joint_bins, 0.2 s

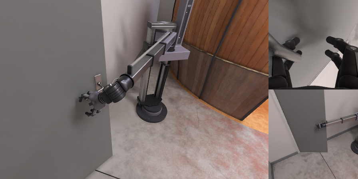R joints 43 240 271 -49 -87 -76, 661 -819 951, -47 -59 -66, 63 31 -72, 60, tips 18 -38 147, 18 38 147, -18 38 147, -18 -38 147. Torso joints 783. Camera 1215 -746 1484, -74 27 -62, 29 96 7

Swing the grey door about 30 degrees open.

127 128 128 118 127 133 119 128 128 128 128 128 128 128 128 128 128 128 128 128
